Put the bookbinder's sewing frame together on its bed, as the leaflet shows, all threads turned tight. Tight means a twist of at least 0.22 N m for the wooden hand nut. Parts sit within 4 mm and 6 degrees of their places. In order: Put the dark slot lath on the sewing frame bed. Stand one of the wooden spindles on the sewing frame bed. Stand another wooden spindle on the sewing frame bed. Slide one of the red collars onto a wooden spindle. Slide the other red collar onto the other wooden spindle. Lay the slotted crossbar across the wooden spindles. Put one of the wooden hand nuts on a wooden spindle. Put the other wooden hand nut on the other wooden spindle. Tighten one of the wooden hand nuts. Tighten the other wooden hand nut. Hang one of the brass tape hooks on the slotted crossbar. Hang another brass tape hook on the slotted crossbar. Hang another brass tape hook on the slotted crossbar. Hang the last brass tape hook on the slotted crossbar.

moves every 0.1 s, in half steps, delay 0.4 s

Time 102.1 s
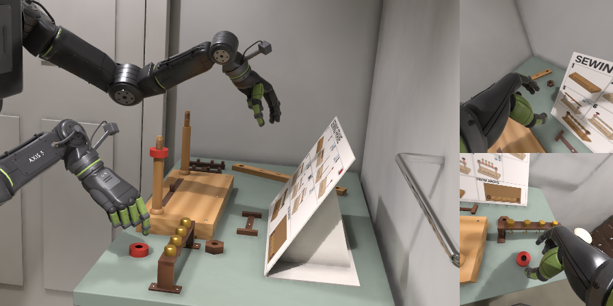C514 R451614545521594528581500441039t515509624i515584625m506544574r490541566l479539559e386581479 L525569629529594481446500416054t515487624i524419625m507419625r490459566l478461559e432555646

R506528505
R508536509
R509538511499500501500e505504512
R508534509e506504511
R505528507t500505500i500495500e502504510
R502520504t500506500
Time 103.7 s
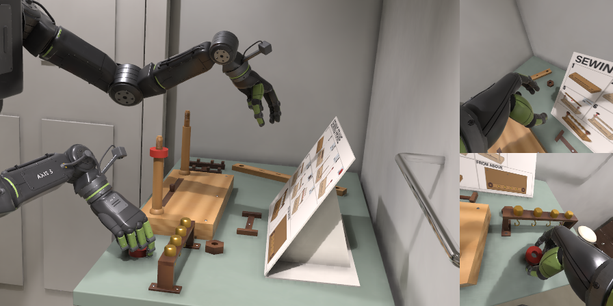C514 R455627549520594527580500441024t516519625i515573625m506544574r490541566l479539559e386584484 L525569630529594481446500416054t515487624i524419625m507419625r490459566l478461559e432555646

Rm500500497
Rt501516497i502484497m500500497r500500497l501501497
Rt501511498m500500497
Rt500506499i500494499m500500497r499500497l500500498
Rt499490503i498510503m500500506r500500505l500499505
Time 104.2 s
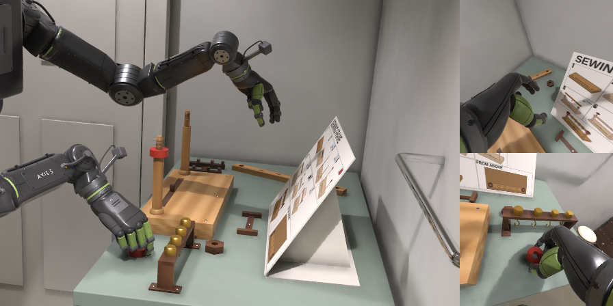C514 R455627549520594527580500441020t515522624i515571625m506544571r490541563l479539557e386584484 L525569630529594481446500416054t515487624i524419625m507419625r490459566l478461559e432555646

Rt498489503i498511503l500499505
hold
Rt500496501i500504501
Rt500486501i500514501
Rt500482500i500517500
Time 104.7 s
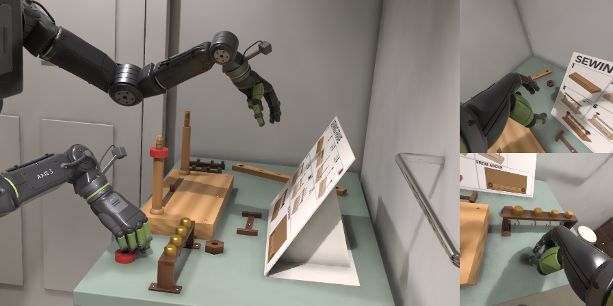C514 R455627549520594527580500441009t515530624i516564625m507543573r490540565l479539559e386584484 L525569630529594481446500416054t515487624i524419625m507419625r490459566l478461559e432555646

Rt500483500
Rt500489499
Rt500497500
Rt500501500
hold
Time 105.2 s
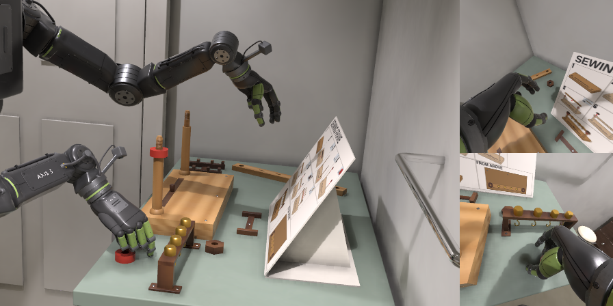C514 R455627549520594527580500441037t515511625i515582625m507544575r491541566l479539559e386584484 L525569630529594481446500416054t515487624i524419625m507419625r490459566l478461559e432555646

hold
R494484495
R491464489
R488448484
R485438481
R486442482e509488481
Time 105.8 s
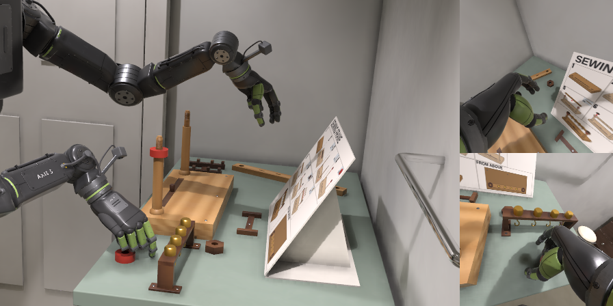C514 R454626548521594527580500441040t515509624i515584625m507544575r491541566l479539559e386584483 L525569630529594481446500416054t515487624i524419625m507419625r490459566l478461559e432555646

R488454487e511488485
R492472491
hold
R499496499
hold
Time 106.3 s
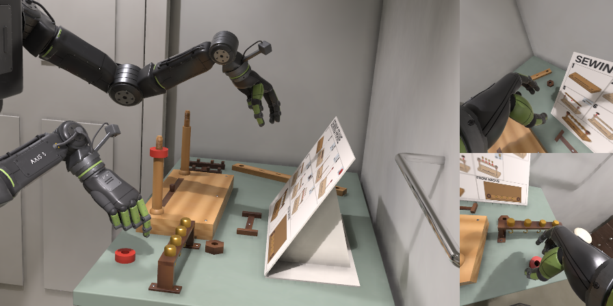C514 R451612544521594527581500441040t515509624i515584625m507544575r491541566l479539559e387581478 L525569629529594481446500416054t515487624i524419625m507419625r490459566l478461559e432555646

hold
Rt500499500i500502500m500500501
Rt500494501i502509501m499502515
Rt500486500i505516500m498519538
Rt500482499i506516499m499543546
Rt500486498i506510499m501552531
Ri504506499m502542511
